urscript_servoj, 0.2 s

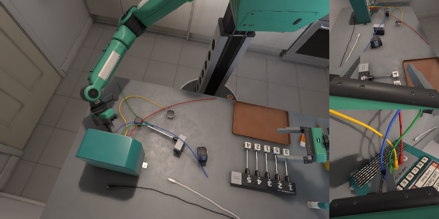R joints -20 42 24 81 93 -58 -19, 450 -606 865, 64 39 -66, 16 77 62, 10. L joints 27 24 -32 98 84 -83 101, 519 44 1009, -17 -79 -59, -90 37 -24, 110. Torso joints 798. Base. Camera 691 -404 1662, -42 3 -91, 0 100 3
servoj([-0.3416, 0.7316, 0.4212, 1.4090, 1.6297, -1.0176, -0.3248]) # right
rq_move(232) # right
servoj([0.4667, 0.4216, -0.5633, 1.7185, 1.4629, -1.4490, 1.7560]) # left
rq_move(0) # left
set_torso([0.798])
set_base([0.000, 0.000, 0.0000])

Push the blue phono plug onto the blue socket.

servoj([-0.3356, 0.7304, 0.4187, 1.4045, 1.6280, -1.0128, -0.3260]) # right
rq_move(255) # right
servoj([0.4675, 0.4209, -0.5636, 1.7169, 1.4630, -1.4493, 1.7555]) # left
set_base([0.000, 0.000, 0.0002])
